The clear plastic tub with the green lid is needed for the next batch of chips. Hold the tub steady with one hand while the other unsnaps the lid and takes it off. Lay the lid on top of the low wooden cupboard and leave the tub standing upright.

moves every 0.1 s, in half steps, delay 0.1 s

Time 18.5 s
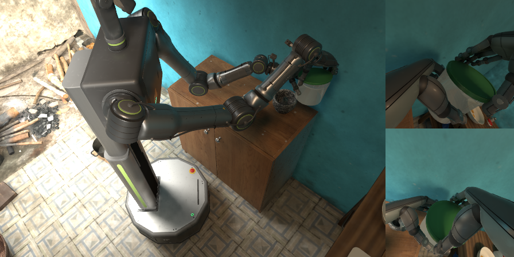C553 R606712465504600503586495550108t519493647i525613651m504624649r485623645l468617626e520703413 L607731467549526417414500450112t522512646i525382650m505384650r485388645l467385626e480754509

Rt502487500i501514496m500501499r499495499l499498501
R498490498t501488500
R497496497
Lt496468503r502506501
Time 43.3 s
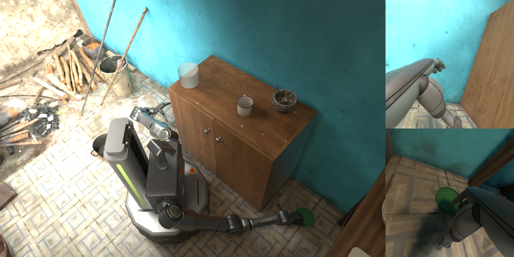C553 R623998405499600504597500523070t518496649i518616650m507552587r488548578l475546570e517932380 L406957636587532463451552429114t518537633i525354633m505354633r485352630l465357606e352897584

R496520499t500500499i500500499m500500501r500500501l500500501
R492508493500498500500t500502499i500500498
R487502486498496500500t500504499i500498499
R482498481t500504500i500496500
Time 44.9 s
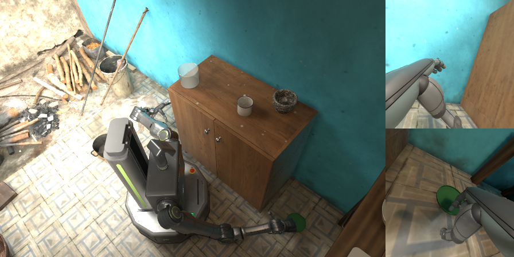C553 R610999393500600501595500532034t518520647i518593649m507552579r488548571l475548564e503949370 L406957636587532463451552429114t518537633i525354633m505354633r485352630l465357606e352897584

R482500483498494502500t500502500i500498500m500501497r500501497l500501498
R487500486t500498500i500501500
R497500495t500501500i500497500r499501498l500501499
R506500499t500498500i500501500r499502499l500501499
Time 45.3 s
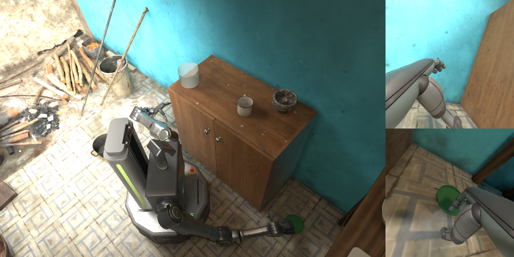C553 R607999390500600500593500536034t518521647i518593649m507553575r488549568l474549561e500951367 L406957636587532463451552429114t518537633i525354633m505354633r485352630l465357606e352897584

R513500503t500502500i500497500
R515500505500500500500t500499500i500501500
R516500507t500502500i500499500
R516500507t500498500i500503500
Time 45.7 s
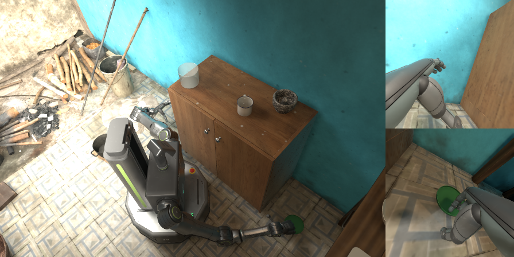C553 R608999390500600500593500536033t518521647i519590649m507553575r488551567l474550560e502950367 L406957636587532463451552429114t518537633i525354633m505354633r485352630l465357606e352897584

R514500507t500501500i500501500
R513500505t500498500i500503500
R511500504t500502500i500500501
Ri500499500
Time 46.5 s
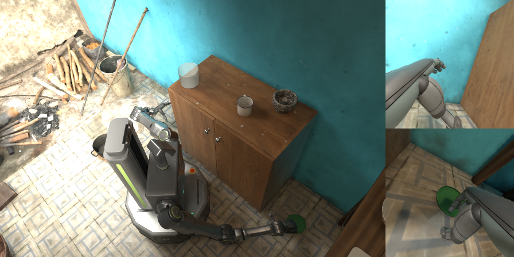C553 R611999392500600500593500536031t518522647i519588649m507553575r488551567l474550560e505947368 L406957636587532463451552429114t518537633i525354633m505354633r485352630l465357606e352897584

hold
hold
hold
hold
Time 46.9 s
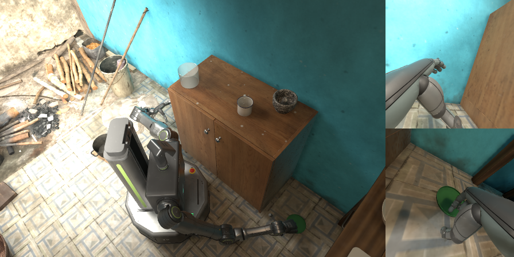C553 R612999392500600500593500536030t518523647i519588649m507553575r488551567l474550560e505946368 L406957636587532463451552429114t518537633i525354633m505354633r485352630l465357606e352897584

hold
hold
hold
hold
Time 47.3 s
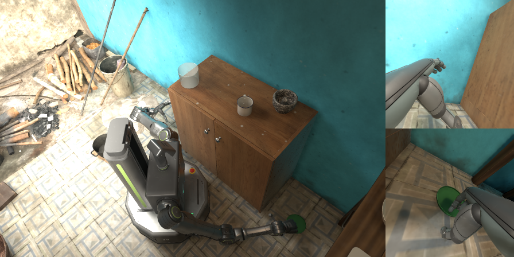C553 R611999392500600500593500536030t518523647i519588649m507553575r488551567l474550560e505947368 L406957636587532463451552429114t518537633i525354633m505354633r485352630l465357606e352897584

hold
Rr501500500
hold
hold
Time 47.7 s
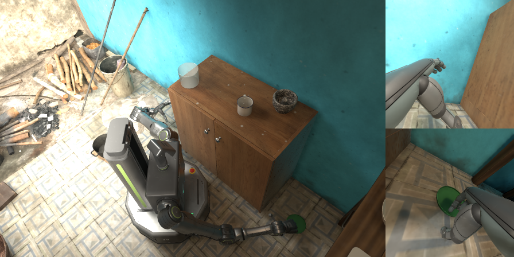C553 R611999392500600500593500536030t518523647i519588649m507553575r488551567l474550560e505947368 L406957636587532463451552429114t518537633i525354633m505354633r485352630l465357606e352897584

Rr499500500
hold
hold
hold
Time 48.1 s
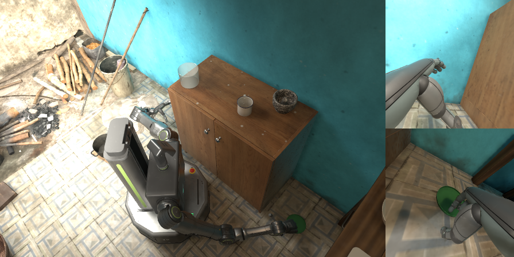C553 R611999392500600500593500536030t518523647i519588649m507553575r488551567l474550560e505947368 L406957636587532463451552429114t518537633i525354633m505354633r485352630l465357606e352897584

hold
hold
hold
hold
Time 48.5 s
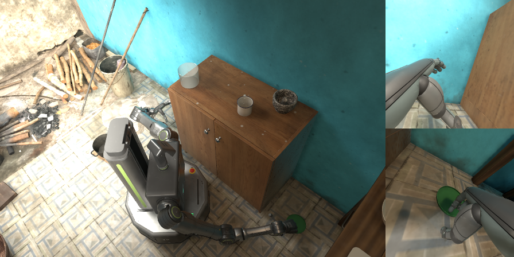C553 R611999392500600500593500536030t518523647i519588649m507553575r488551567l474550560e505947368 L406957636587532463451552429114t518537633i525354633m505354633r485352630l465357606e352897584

hold
hold
hold
hold
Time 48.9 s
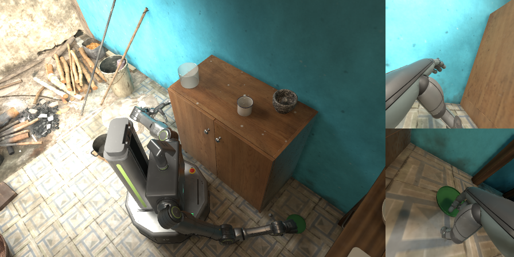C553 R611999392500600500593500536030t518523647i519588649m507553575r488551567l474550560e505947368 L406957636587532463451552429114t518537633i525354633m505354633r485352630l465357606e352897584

hold
hold
R507500503t500503499i500498500l500500501
R513500505500498500500t501511498i501489499m500500501r501500501
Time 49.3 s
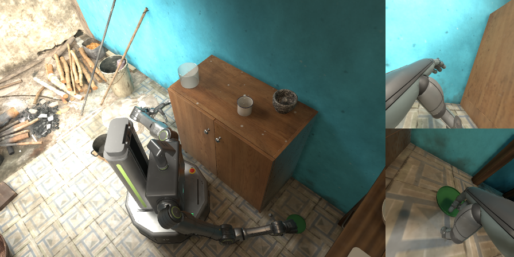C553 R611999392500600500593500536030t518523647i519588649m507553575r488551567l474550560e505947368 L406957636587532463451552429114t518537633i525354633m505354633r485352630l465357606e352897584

R520500508t501516497i501485498r501500500
R522500507500498500500m501500500r500500499l501500500
R520498508500498500500t501507498i501494498m500500499
R515498505t500501499
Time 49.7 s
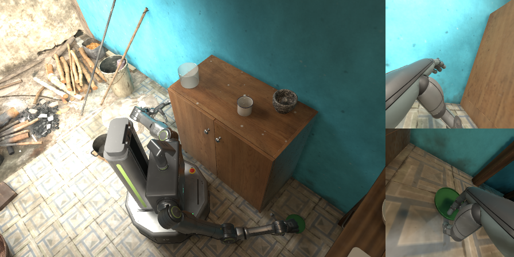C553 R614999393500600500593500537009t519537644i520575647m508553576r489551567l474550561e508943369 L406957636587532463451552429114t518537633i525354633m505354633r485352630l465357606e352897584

R509496504i500501500
Rt500499500
Rt498473503i497525500m500498514r500497512l501497510
Rt498477498i498521494
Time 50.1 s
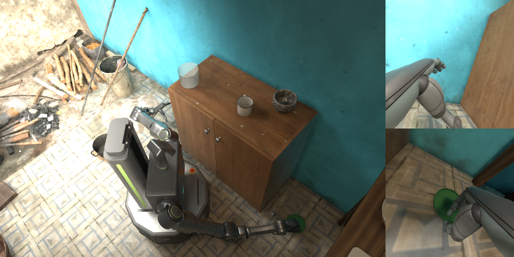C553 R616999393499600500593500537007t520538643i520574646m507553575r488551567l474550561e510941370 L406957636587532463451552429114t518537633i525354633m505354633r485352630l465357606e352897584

Rt499486489i499513487
Rt501502482i501497484m500501503
Rt501507487i501492490
Rt501508494i501491496
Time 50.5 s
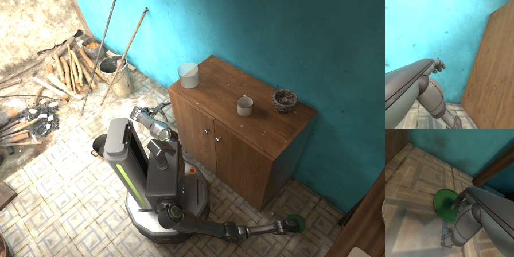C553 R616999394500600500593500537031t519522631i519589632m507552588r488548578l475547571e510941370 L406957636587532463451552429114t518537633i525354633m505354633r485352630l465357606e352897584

Rt501509498i501490499
Rt501510499i501490499
Rt501506500i501494500
Rt501505500i501495500
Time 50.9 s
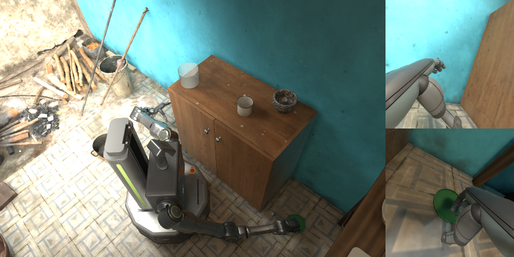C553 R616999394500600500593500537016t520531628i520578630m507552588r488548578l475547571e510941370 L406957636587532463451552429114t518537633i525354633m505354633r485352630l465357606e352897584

Ri500499500
Rt500500499i501494498m500500498r500500498l500500499
Rt500497500i500498500m499500500r500500501l500500501
Rt500501500m500500501r500500501
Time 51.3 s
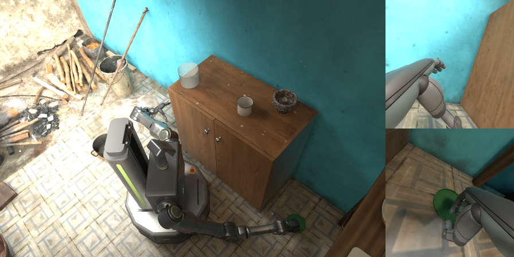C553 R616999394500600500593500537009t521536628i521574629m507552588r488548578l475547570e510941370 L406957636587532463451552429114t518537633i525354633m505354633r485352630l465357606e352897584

Rt500504501r500500501l500500501
Rt500504500
Rt500503498i500496498m500500499r500500499l501500499
Rt501508496i502491496m500500496r500500496l501500497
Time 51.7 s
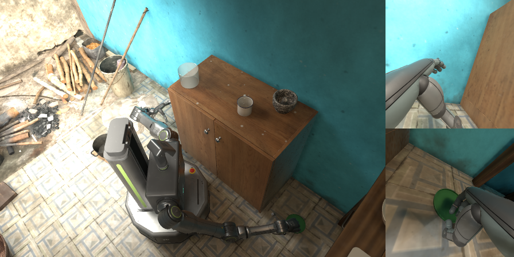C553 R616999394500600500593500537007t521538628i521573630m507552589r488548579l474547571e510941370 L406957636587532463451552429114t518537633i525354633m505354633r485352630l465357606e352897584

Rt500499500i500501500m500501500r499500500l501500500
Rt499499502m500500502r500500501l500500501
hold
Rt500499501m500500501
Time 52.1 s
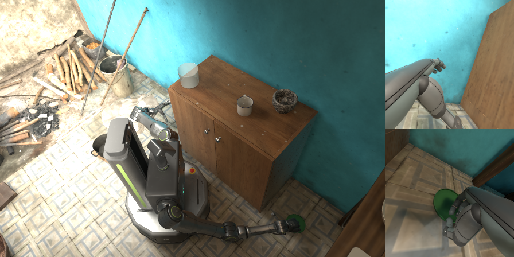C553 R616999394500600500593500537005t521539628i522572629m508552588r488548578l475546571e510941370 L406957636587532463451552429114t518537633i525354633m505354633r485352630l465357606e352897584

hold
hold
hold
hold
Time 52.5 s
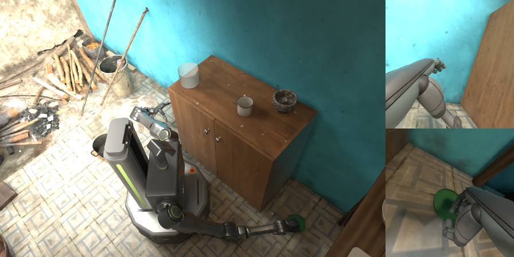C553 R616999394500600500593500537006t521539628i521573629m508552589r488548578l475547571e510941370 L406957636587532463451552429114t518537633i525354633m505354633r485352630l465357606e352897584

R502498502
hold
hold
hold
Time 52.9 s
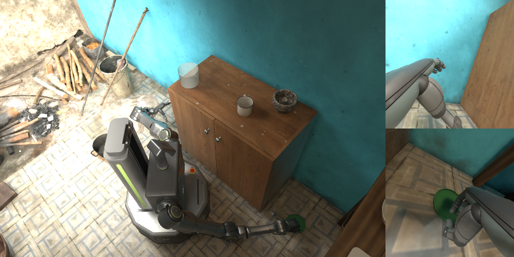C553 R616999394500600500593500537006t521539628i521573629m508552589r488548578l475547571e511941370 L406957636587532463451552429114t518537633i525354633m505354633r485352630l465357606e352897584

hold
R498510498504500489500
R493518497508500482500
R491528496508500480500
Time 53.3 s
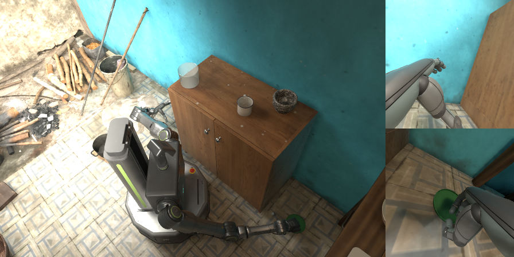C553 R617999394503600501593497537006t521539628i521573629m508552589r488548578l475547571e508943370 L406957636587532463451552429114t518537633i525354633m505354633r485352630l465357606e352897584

R493524495507500484500
R498518498
R500514498
R500508500
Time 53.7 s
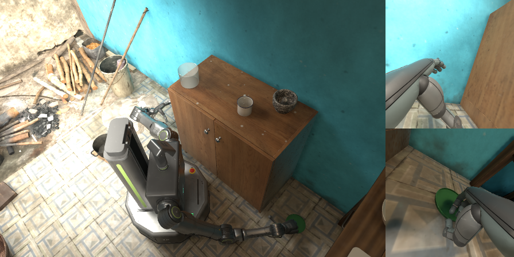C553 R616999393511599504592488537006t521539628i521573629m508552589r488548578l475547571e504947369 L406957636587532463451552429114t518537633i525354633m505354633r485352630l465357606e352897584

hold
hold
Rt500504500i500497501
Rt500505500i500496501
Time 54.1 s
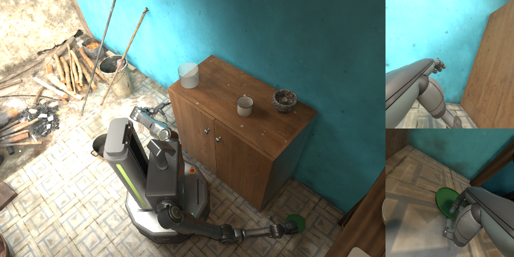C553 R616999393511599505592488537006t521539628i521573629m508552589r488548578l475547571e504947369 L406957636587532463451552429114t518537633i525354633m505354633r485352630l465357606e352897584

Rt500505500i500496501
Rt500503500i500495500
Rt500498500i501495500
Ri501496501
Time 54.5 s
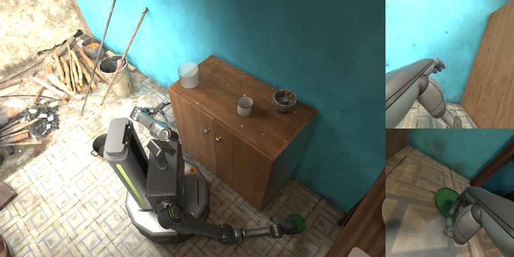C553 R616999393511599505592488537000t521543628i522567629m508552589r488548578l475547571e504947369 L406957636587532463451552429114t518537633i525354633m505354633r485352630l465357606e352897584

Ri500496501
Ri500496501
Rt500505498i500499499m500500499r500500499l500500499
Rt501509497i501496498m500500496r500500497l500500497
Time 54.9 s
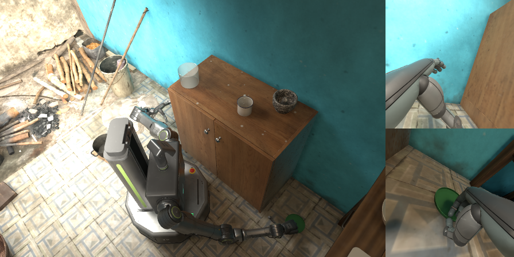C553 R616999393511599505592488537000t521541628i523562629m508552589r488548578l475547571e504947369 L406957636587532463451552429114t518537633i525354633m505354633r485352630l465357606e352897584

Rt501512495i501494496r500500496l501500497
Rm500500496l501501497
R500496500i501494497m500500496r500500497l501501497
R500490500m500500496r500500497l501501497
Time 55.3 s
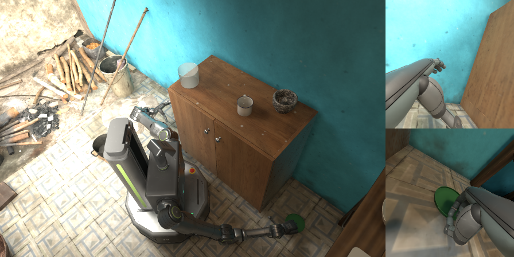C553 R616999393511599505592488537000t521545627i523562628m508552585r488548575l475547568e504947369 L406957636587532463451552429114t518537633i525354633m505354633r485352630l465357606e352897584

R500484500m500500496r500500497l500501497
R500478500t501509496i501493497m500500496r500501497l500500497
R500476500m500500496r500501497l500500497
R502474500
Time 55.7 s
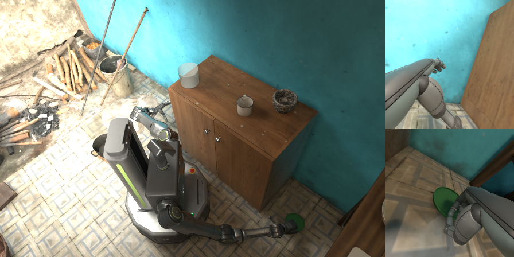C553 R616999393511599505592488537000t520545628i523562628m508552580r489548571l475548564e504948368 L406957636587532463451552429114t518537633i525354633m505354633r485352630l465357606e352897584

R502474500i502492496m500501497r499501497l500501498
R500474500
R500478500
Rt502509496i500491495m500501499r500502499l500501499
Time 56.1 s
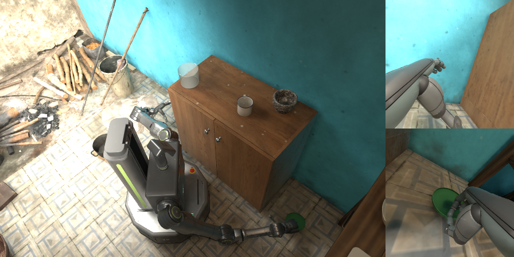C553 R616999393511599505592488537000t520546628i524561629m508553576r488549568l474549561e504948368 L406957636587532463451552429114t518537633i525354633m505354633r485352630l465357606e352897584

hold
R500496500
hold
hold
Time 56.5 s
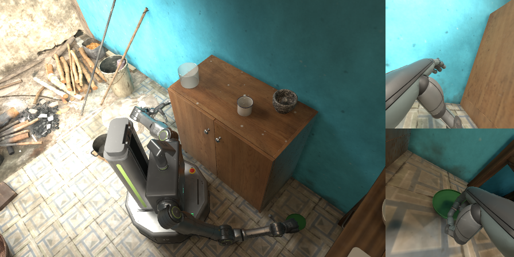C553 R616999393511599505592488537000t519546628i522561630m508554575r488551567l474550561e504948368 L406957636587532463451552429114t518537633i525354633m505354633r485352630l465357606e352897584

R500490500
R500482500
R500472500
R500468500
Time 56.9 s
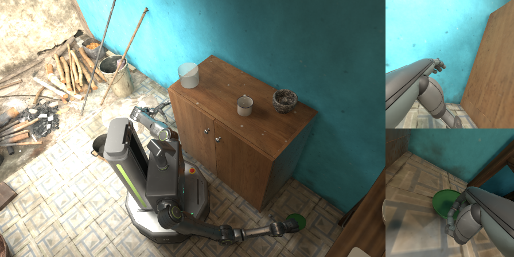C553 R616998393511599504592488537000t519546628i523561630m508554575r488551567l474550561e504948368 L406957636587532463451552429114t518537633i525354633m505354633r485352630l465357606e352897584

R500462500
R500458500i502490493r500501499
R500454500
R500454500
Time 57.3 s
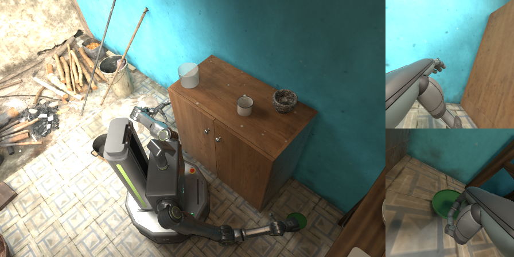C553 R616993393511599505592488537000t519546628i523561630m508554575r488551567l474550561e504947367 L406957636587532463451552429114t518537633i525354633m505354633r485352630l465357606e352897584

R500460500
R500466500
R500478500
hold
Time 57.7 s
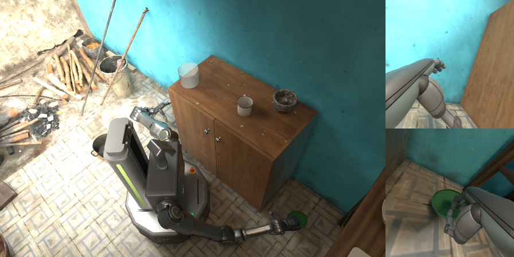C553 R616986393511599505592488537000t521546628i525561630m508554575r488552566l474550560e505947366 L406957636587532463451552429114t518537633i525354633m505354633r485352630l465357606e352897584

hold
hold
hold
R500494500 L498494500
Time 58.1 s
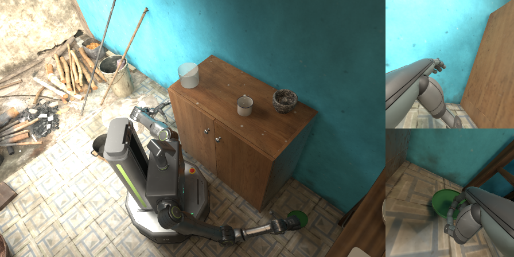C553 R616985393511599505592488537000t521546628i525561630m508554575r488552566l474550560e505946366 L406957636587532463451552429114t518537633i525354633m505354633r485352630l465357606e352897584

R500488500e500490500 L498488500e502494500
R500478500e500480500 L500478500e502484500
R500468500t502508496i500490492e500470500 L500470498e502474500
R500462500e500462500 L500462498e500466500
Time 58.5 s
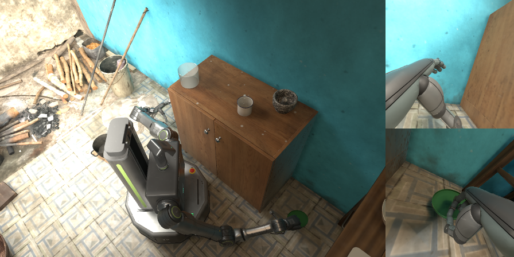C553 R616983393511599505592488537000t521546628i525561630m508554575r488552566l474550560e505944366 L406955636587532463451552429114t518537633i525354633m505354633r485352630l465357606e352894584

R500454500e500456500 L500454498e500456500
R500444500e500450500 L500444500e500446500
R500436500e502446498 L500436500e498438502
R500436498e502446498 L500436500e498440502
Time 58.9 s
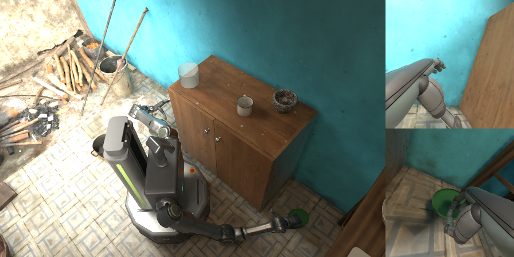C553 R616975393511599505592488537000t521546628i525561630m508554575r488552566l474550560e505936366 L406947636587532463451552429114t518537633i525354633m505354633r485352630l465357606e351885584

R500440498e502446500 L500438500e500442502
R498444498t503508497e500448500 L500444500e500448500
R498446500e500448500 L500446500e502450500
R500446500e500448500 L500446498e500452500
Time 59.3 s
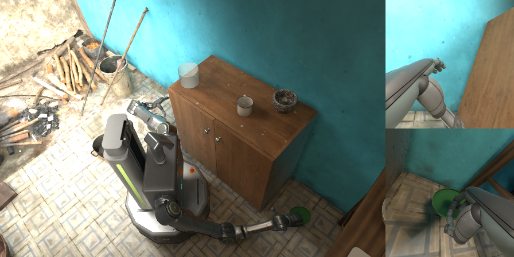C553 R616966393511599505592488537000t521546628i525561630m508554575r488552566l474550560e505929366 L406938636587532463451552429114t518537633i525354633m505354633r485352630l465357606e351877584

R500450500e500448500 L500448498e502454500
R500448500e500446500 L500446498e500452500
R500444500e500446500 L500444500e502450500
R500444500e500446500 L500444500e502450500
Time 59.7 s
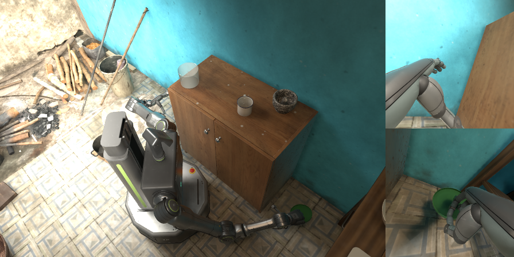C553 R616957393511599505592488537000t521546628i525561630m508554575r488552566l474550560e505920366 L406929636587532463451552429114t518537633i525354633m505354633r485352630l465357606e351869584

R500444500e500446500 L498444500e500448500
R500446500e500448500 L498446498e500450500
R500446500e500448500 L500446498e500450500
R500448498e500448500 L500446498e502452500
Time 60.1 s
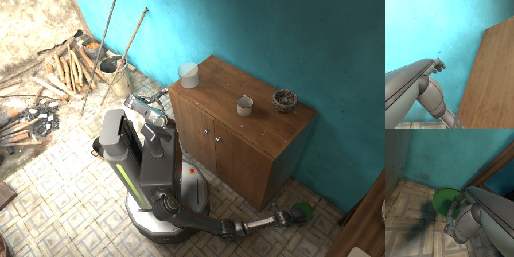C553 R616948393511599505592488537000t521546628i525561630m508554575r488552566l474550560e505911366 L406920636587532463451552429114t518537633i525354633m505354633r485352630l465357606e351859584

R498444498e500446500 L500444500e502448500
R498446498e500446500 L500444500e502450500
R500442500e500446500 L500442500e500448500
R500446500e500446500 L500444498e500450500
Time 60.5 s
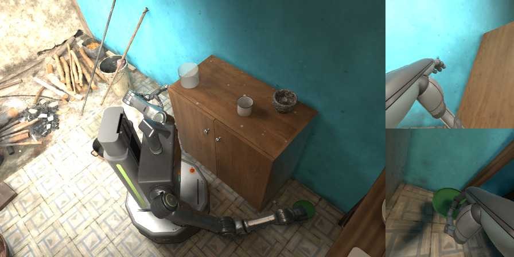C553 R616939393511599505592488537000t521546628i525561630m508554575r488552566l474550560e505902366 L406911636587532463451552429114t518537633i525354633m505354633r485352630l465357606e351850584

R500442500e502446500 L498444498e500448500
R500446500e500448500 L498446498e500450500
R500448500e500450500 L500448498e502452500
R500450498e500450500 L500450500e502454500
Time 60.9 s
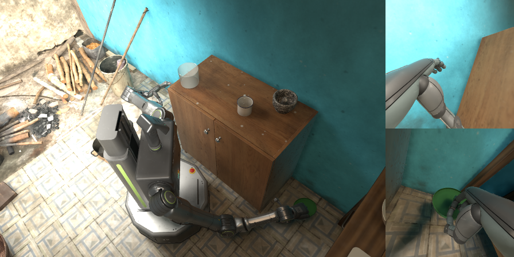C553 R616929393511599505592488537000t521546628i525561630m508554575r488552566l474550560e505891366 L406901636587532463451552429114t518537633i525354633m505354633r485352630l465357606e351839584

R498448498e500448500 L500448500e502452500
R498446498e500446500 L500446500e502452500
R500444500e500444500 L500442498e500448500
R500442500e500444500 L500442498e500446500
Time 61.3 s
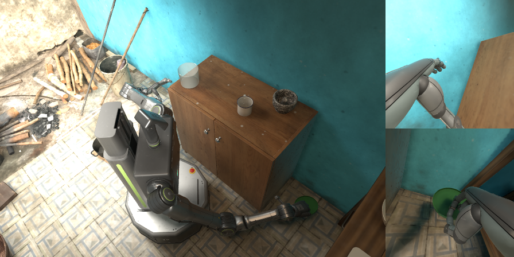C553 R616921393511599505592488537000t521546628i525561630m508554575r488552566l474550560e505884366 L406893636587532463451552429114t518537633i525354633m505354633r485352630l465357606e351833584

R500442500e500444500 L498442498e500446500
R500444500e500446500 L498444498e502448500
R500446498e500446500 L498444498e502450500
R500446498e500446500 L500444498e502450500
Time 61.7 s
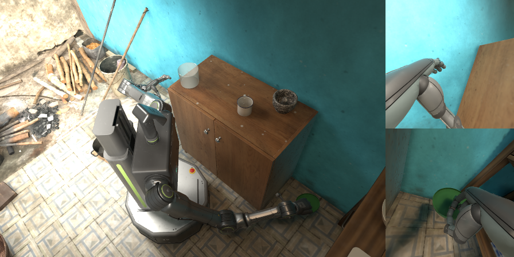C553 R616912393511599505592488537000t521546628i525561630m508554575r488552566l474550560e505875366 L406884636587532463451552429114t518537633i525354633m505354633r485352630l465357606e351823584

R498444498e500446500 L500444500e502450500
R498448500e500446500 L500448500e502454500
R498454500e498448502 L500454500e504462499
R500462500e498454502 L500462498e503470497
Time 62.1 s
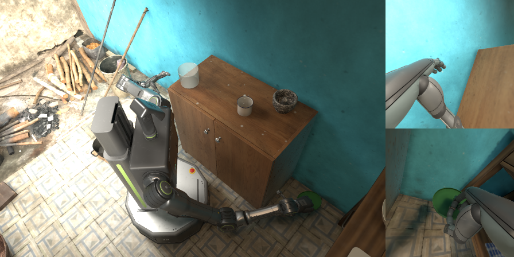C553 R616902393511599505592488537000t521546628i525561630m508554575r488552566l474550560e505863366 L406874636587532463451552430114t518537633i525354633m505354633r485352630l465357606e351813584

R500472498e500466500 L498472498e502478498
R500482498e500480500 L498482498
hold
hold
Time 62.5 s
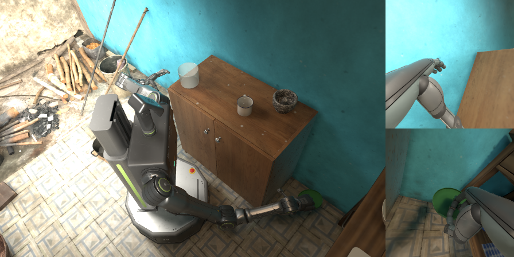C553 R616898393511599505592488537000t521546628i525561630m508554575r488552566l474550560e505859366 L406870636587532463451552429114t518537633i525354633m505354633r485352630l465357606e352810584

hold
hold
R500492500 L500492498
R500486500e500490500 L500486498e500490500
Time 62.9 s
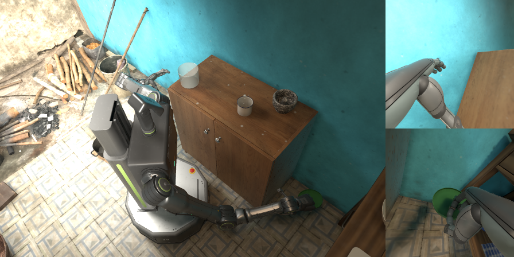C553 R616898393511599505592488537000t521546628i525561630m508554575r488552566l474550560e505859366 L406870636587532463451552429114t518537633i525354633m505354633r485352630l465357606e352809584

R500476500e500480500 L500476498e500482500
R498468498e500468500 L498466498e502472500
R498458498e500458500 L498458498e502462500
R498448498e500450500 L498448498e502454500
